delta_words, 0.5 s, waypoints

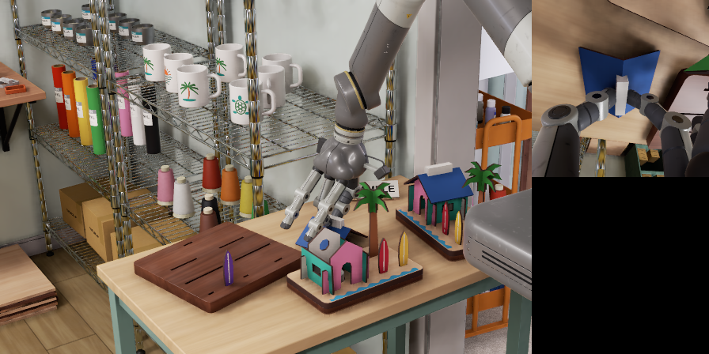R 109 774 1663, -18 98 6, -65 -7 -75, 7, tips 0 -15 175, 30 115 165, 0 15 177, -30 114 165. Camera 837, -1 38 93, 100 4 0

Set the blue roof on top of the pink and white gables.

R up 69 close 7t500524487i500485509m500462479r500485510
